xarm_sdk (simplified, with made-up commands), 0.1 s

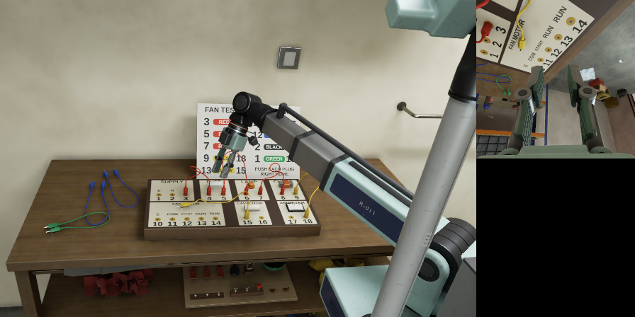R 557 434 203, -21 33 -92, -84 -54 0, 28. Base. Camera -560 622 884, 85 -18 -49, -16 -98 9
arm.set_servo_cartesian([556.8, 433.6, 202.8, -179.9, 23.1, -57.4])
arm.set_gripper_position(250)
base.move(0.0, 0.0, 0.0)

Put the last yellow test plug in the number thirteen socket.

arm.set_servo_cartesian([591.4, 448.9, 194.6, -179.9, 39.8, -67.9])
